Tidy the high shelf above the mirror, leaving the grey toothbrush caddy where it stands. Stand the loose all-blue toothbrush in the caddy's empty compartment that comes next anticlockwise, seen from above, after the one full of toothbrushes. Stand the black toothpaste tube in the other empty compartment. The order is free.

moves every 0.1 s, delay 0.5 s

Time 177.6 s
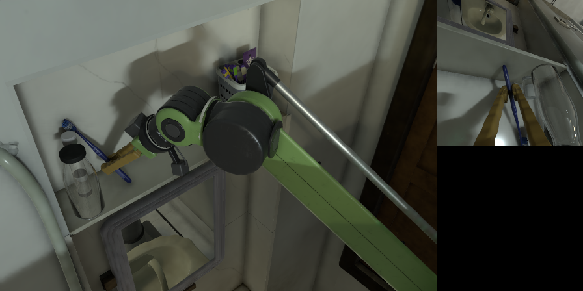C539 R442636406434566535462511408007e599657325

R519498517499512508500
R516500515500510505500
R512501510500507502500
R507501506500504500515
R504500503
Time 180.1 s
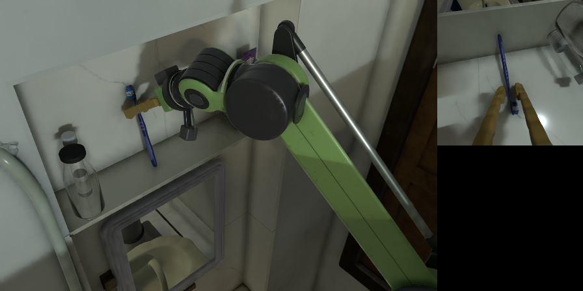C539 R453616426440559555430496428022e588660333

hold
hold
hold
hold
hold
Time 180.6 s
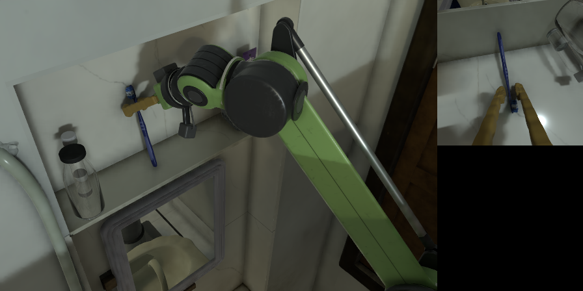C539 R453616427440558555430496428020e587661334

hold
hold
hold
R506494494
R512489491501499500500
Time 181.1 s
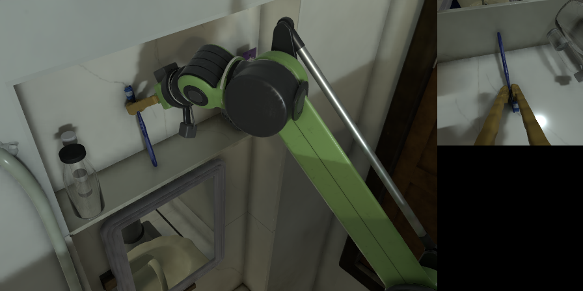C539 R453616426440558555430496428004e588661334

R525482491504496500500
R537477493507492499500
R546475494510489499500
R548475495511488499500
R548474495511488499500
R547474496511489498500
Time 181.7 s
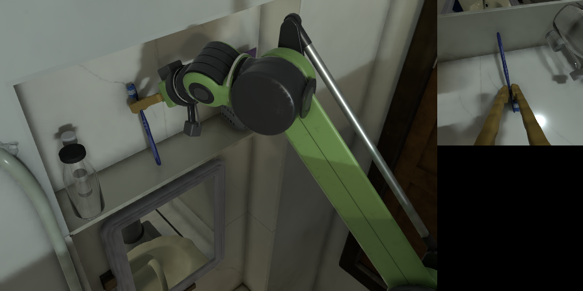C539 R458612424439557555432498426004e591659332

R546475498511489498500
R546476498511490499500
R545476503511492502500
R544475508512495505500
R542475514512499507500
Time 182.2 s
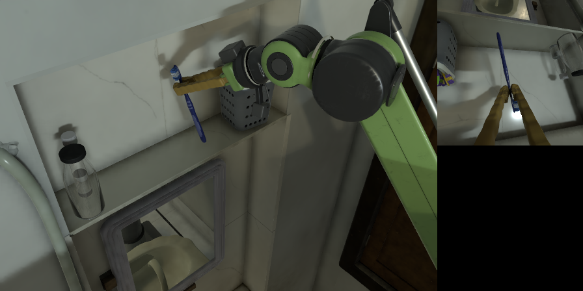C539 R484598423429549550450515415004e611655323

R542475519512502510500
R539476523511503513500
R537478526510505514500
R531484527506506515500
R524491527503506516500
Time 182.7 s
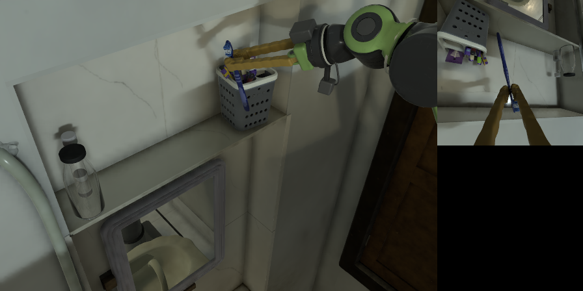C539 R508585426420534550459530414004e622654313

R517497526499506517500
R512501525496505516500
R508502519496504512500
R505502512497502508500
R504501504498501505500
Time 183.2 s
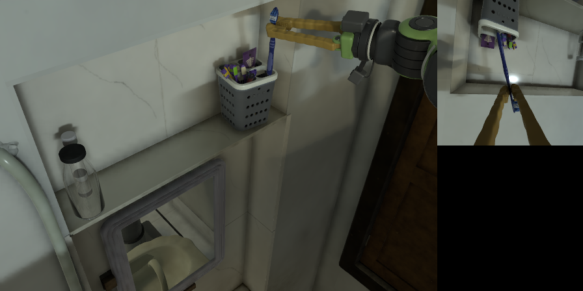C539 R525576441419505559445529422004e627655301

hold
hold
R501498499
hold
R500503501498500499500
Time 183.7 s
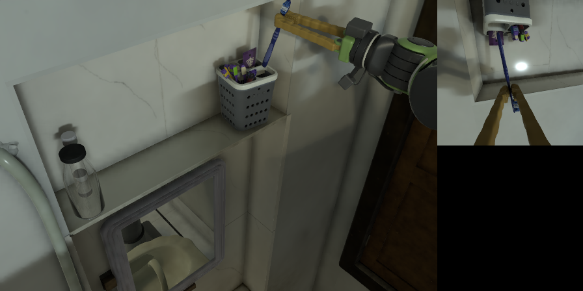C539 R529577450423493563436513424004e628656298

R499508504495500498500
R497514509491501497500
R495521513487501495500
R493526513485500494500
R493528513484500493500
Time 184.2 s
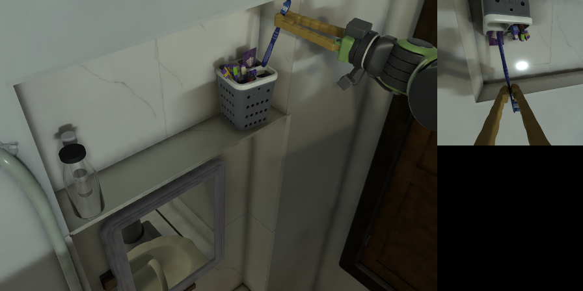C539 R528577450423493564436512424004e628656298

R495530511485500493500
R497531509487500495500
R499529507490500497500
R499526505492500497500
R499522504494500497500
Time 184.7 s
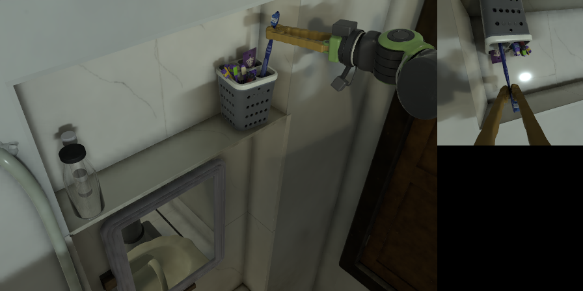C539 R525590457424515563436499423004e625655307

R499518503495499498500
R500513501497499498500
R501508501498500499511
R501503500
hold
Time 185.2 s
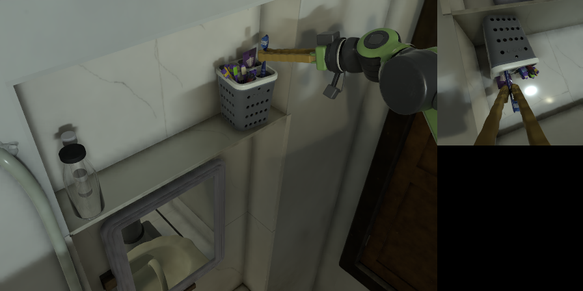C539 R522605462426531559435490424004e623654310

hold
hold
hold
hold
hold
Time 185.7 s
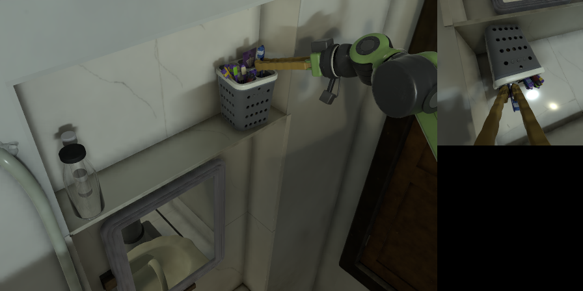C539 R522610463426534558436488424008e623654310

hold
hold
R503498499
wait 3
R505498496
R510497493
R515495489
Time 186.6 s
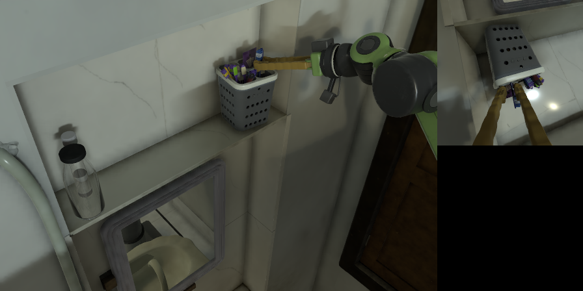C539 R522610463426534558436488424017e623654310

R519493486
R524492482
R529491478500500500518
R535488473
R538487472500500500533
R535490474
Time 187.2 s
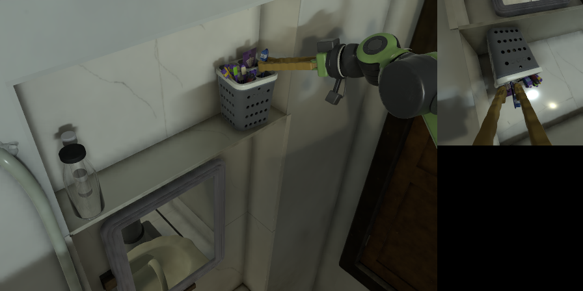C539 R526608460426534558436488424017e625655306

R527494480
R516497489
hold
hold
hold
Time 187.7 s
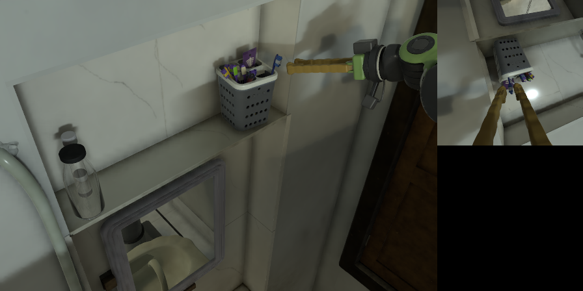C539 R542603447426534558436488424017e627656294

hold
hold
hold
hold
hold
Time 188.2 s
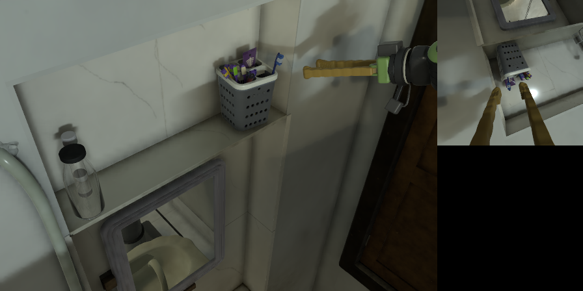C539 R547602443426534558436488424050e627657291

hold
hold
hold
hold
hold
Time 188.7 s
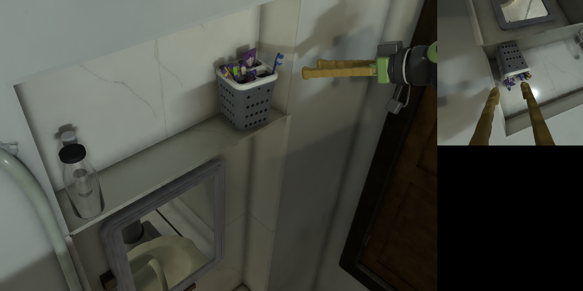C539 R547602443426534558436488424050e627657291

hold
hold
hold
hold
hold
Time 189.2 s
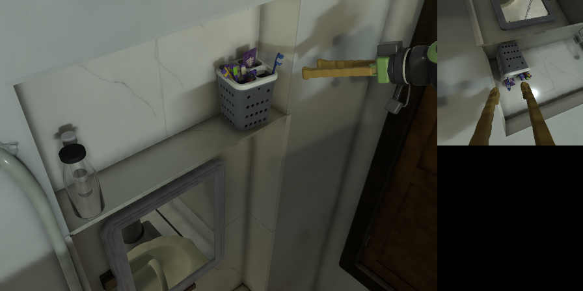C539 R547602443426534558436488424050e627657291

done
